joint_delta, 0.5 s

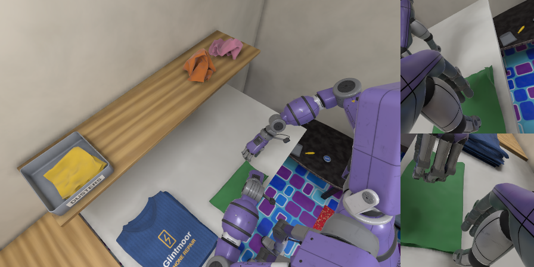R joints 120 58 -130 109 116 -23 -46, 422 -165 857, -3 4 -100, 33 94 3, 29, tips 15 25 124, 21 68 125, 4 68 125, -13 69 122. L joints 65 34 -72 124 47 -62 9, 332 -45 857, -3 -4 -100, -31 95 -3, 28, tips 15 -25 124, 21 -69 125, 4 -69 125, -12 -69 122. Torso joints 450. Base. Camera 304 392 1826, 36 -42 -83, -76 -65 0

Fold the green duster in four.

R414456597420572380315501t500500500i500500500m500501500r500499500 L553341450341588502359499t500501500i500500500m500500501r500501500 T499
